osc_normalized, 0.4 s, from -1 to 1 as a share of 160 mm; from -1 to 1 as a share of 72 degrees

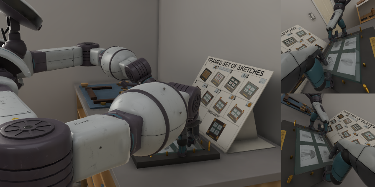R 651 -343 22, 11 9 -99, 75 65 14, 14, tips 26 35 133, 26 84 135, 8 55 93. L 682 -134 23, 9 -12 -99, -51 85 -15, 14, tips 25 -35 133, 26 -84 135, 8 -54 93. Base. Camera 167 -1109 427, 38 89 -24, 92 -39 0

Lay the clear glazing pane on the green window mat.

[-0.003, -0.002, -0.002, 0.000, 0.000, 0.000, 0.80, -0.007, -0.006, 0.001, 0.001, 0.000, 0.006, 0.000, 0.000, 0.000, -0.009, 0.012, -0.008, 0.000, 0.000, 0.000, 0.80, -0.010, 0.014, 0.004, 0.000, 0.000, 0.000, 0.000, 0.000, 0.000, 0.000, 0.000, 0.000]
